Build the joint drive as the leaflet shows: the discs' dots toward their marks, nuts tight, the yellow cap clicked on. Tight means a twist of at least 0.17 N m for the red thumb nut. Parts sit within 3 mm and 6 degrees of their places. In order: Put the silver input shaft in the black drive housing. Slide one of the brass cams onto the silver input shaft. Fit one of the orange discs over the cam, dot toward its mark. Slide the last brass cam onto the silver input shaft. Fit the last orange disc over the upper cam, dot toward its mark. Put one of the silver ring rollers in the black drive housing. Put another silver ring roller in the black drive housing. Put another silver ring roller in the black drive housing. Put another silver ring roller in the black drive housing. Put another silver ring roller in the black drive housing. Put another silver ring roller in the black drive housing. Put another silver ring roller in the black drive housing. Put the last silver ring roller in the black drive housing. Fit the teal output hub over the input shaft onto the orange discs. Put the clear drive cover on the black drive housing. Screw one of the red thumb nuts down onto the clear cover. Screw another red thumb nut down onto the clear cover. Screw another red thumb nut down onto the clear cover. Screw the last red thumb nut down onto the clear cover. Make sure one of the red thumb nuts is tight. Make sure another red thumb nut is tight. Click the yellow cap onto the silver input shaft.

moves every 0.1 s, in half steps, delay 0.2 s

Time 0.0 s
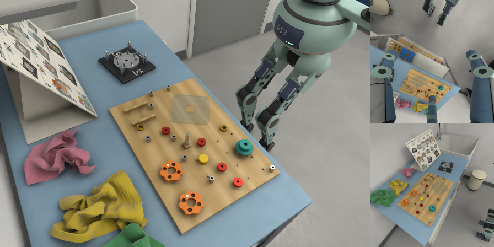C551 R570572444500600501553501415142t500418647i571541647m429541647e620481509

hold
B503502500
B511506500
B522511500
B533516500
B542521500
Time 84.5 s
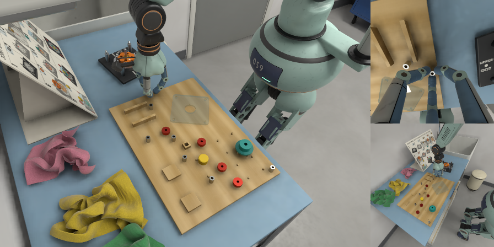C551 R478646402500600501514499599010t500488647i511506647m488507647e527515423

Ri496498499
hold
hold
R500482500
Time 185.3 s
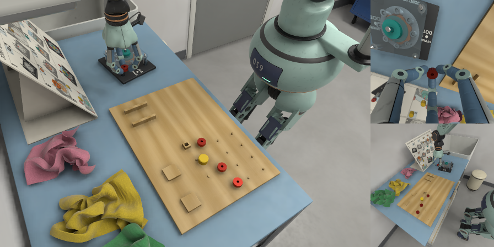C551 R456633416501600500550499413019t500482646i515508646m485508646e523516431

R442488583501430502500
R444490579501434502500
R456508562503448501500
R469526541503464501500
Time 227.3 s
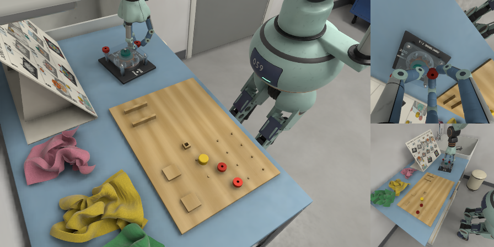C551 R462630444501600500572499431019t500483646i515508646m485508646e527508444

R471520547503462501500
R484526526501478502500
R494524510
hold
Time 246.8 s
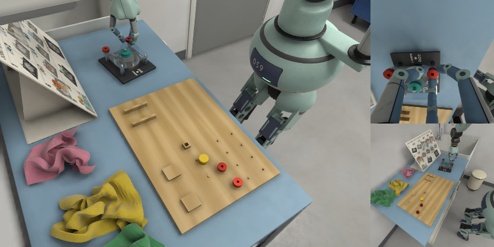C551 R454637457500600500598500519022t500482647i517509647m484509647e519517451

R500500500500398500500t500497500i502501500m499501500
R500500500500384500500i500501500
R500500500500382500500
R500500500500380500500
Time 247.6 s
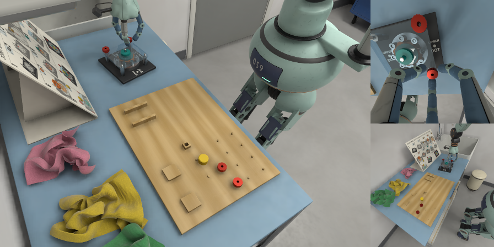C551 R454637457500600501489500599029t500477647i520511647m481511646e519517451

R500500500500380500500
R500500500500380500500
R500500500500380500500
R500500500500380500500
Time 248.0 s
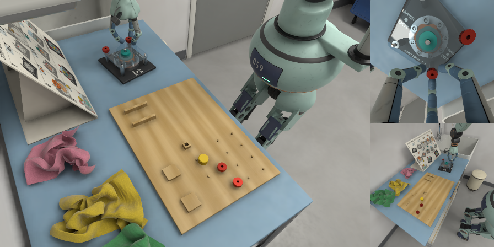C551 R454637457500600500416500554029t500477647i520511647m481511646e519516451

R500500500500378500500
R500500500502382499500
R500500500502380499500
R500500500500380500500
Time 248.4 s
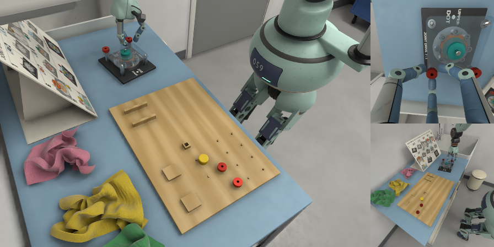C551 R454637457500600500406500467029t500477647i520511647m481511646e519516451

R500500500500380500500
R500500500500382500500
R500500500500380500500
R500500500500380500500
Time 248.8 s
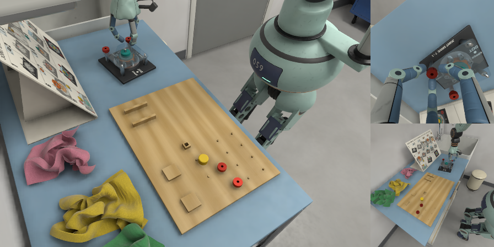C551 R454637457500600500466501406029t500477647i520511647m481511646e519516451

R500500500502380499500
R500500500502378499500
R500500500500384500500
R500500500500402500500
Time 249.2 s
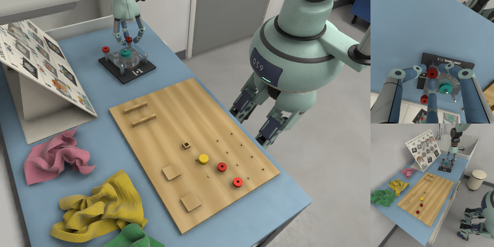C551 R454637457501600501552500415029t500477647i520511647m481511646e519517451

R500500500500428500500
R500500500500462500500
hold
R500500500500498500500
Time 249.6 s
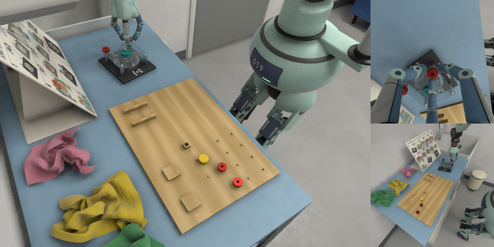C551 R454637457501600501593500464029t500477647i520511647m481511646e519517451

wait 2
Rt500506500i495497500m504498500
R500500500500502500500
Rt500506500i495497500m504498500
R500500500500504500500t500501499m504497500
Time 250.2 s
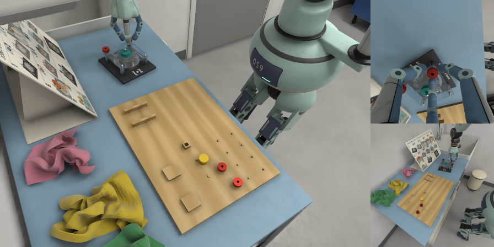C551 R454637457501600501594500466028t500478647i519511647m481511646e519517451

R500500500500516500500t500501499i499500499m502499500
R500500500500534500500t500506498i494497497m504497498
R500500500500568500500t500510496i490495495m508495495
R500500500500600500500t500508497i491496496m506495496
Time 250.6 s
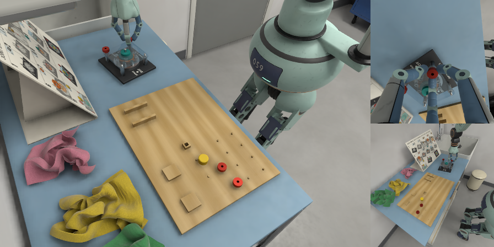C551 R454637457501600501592500460021t500481647i516509647m484509647e519517451

R500500500500616500500i491496496m506495496
R502500499500620500500t500508497i490495496m507494496
R502500499500620500500i489495495m508493495
R500500500500620500500t500509496m509493495
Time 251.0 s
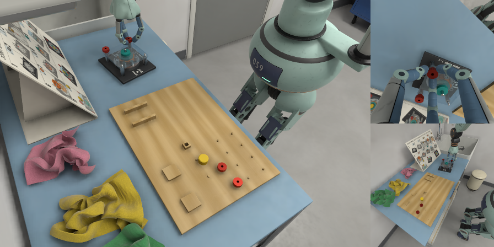C551 R454637457501600501548500412019t500483647i516509647m485510646e519517451

R500500500500620500500
R500500500500618500500
R499500498500618500500
R499500498500622500500
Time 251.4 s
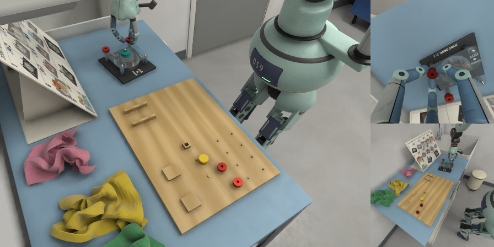C551 R454637457501600501461501408019t500483647i515508647m485509646e519517451

R500500500501620502500
R500500500501620502500
R500500500498620501500
R500500500498618501500
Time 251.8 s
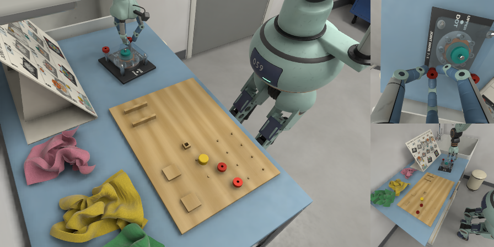C551 R454637457501600501404501473019t500483647i515508647m485509646e519517451

R500500500500620500500
R500500500500622500500
R500500500500620500500
R500500500500620500500
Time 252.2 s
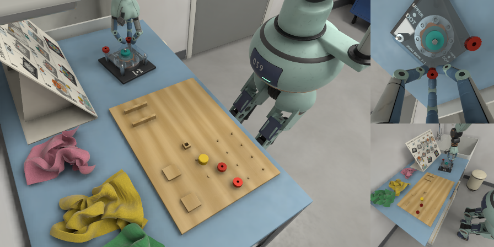C551 R454637457501600501419500558019t500483647i515509647m485509646e519517451

R500500500500618500500
R500500500500620500500
R500500500500620500500
R500500500500620500500
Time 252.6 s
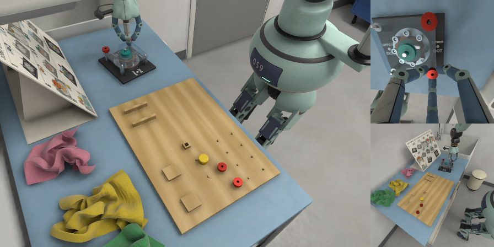C551 R454638457501600500495500600019t500483647i515509647m485509646e519517451

R500500500500620500500
R500500500500616500500
R500500500502596499500
R500500500502572499500
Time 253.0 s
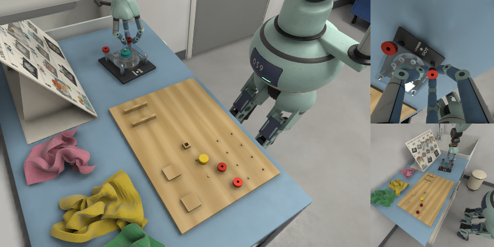C551 R454638457501600500575500566019t500483647i515509647m485509646e519517451

R500500500500540500500
Rt500507497i491496496m507493496
Rt500506498i493497497m506494497
hold
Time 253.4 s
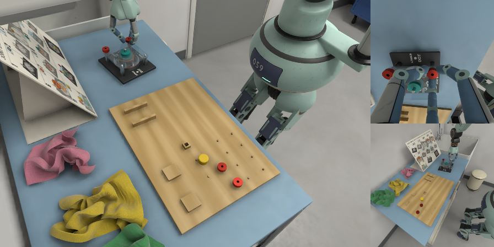C551 R454638457501600500598499518019t500483647i515509647m485509646e519517451

Rt500505498i494498497m505496497
Rt500502499i498499499m502499499
R500500500500496500500t500499500i501500500m499501500
R502500499500484500500t500497500i503501500m497501500
R502500499500466500500t500495500i504502500m496502500
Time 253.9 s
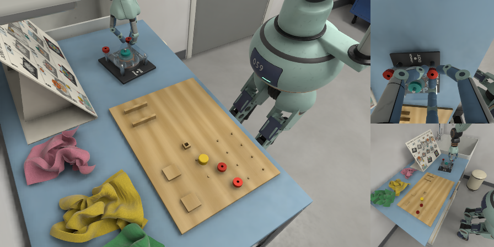C551 R454638457501600500598499517020t500483647i515509647m484509646e519517451

R500500500500432500500
R500500500500398500500m499501500
R500500500500384500500
R500500500500380500500t500500499
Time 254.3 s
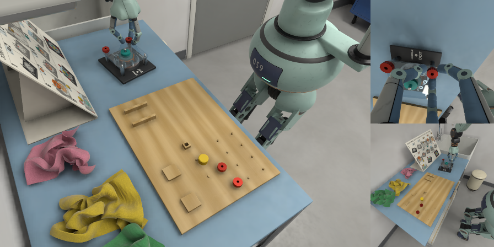C551 R454637457501600500590499544028t500478647i519511647m481511647e519517451

R500500500500378500500
R500500500500380500500
R500500500500380500500
R500500500500382500500
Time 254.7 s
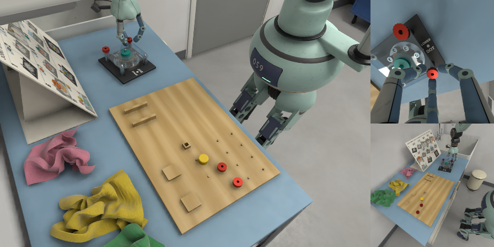C551 R454637457501600501522499598029t500478647i519511647m481511647e519517451

R500500500500380500500
R500500500500380500500
R500500500500382500500
R500500500500380500500
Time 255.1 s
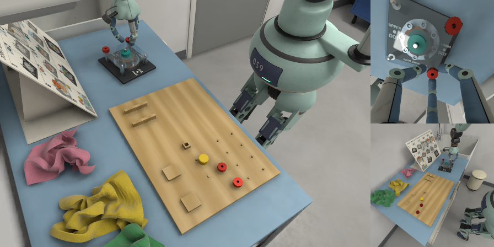C551 R454637457500600501437500578029t500478646i519511647m481511647e519516451

R500500500500380500500
R500500500500378500500
R500500500502382499500
R500500500502382499500
